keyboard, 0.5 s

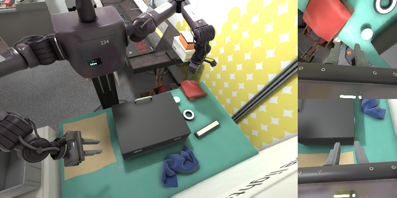R -173 597 178, 65 71 26, 37 0 -93, 30. L 298 646 641, 0 100 0, -55 0 -83, 30. Base. Camera 848, 5 82 58, 100 -6 0

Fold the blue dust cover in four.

L> a7 f16 s22 k3 e2 j3
